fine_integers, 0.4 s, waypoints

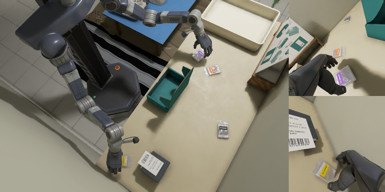R 578 -483 66, -11 -8 -99, 55 -83 0, 76, tips 15 1 124, 21 92 126, 4 92 125, -13 93 122, -27 92 108. L 615 353 56, 0 0 -100, -96 26 0, 75, tips 15 -2 125, 21 -91 125, 4 -91 125, -12 -92 122, -27 -92 108. Base. Camera 795 -418 1194, -26 26 -93, 83 56 -7
57800,-48276,6566,29617,8923,-2016,7593,1458,138,12438,2113,9250,12582,388,9213,12537,-1256,9291,12188,-2716,9184,10822,61518,35268,5611,-19070,24952,12,7453,1485,-186,12463,2101,-9148,12524,398,-9129,12548,-1235,-9171,12183,-2710,-9161,10832,0,0,0

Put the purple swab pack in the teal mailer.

57812,-48264,6565,29617,8926,-2018,7574,1464,145,12440,2110,9266,12580,391,9217,12532,-1252,9308,12187,-2760,9407,10730,61470,35211,1984,-18960,25039,32,6657,1509,-593,12468,2098,-8836,12524,399,-8870,12524,-1236,-8841,12183,-2712,-9067,10892,-7,-11,-4
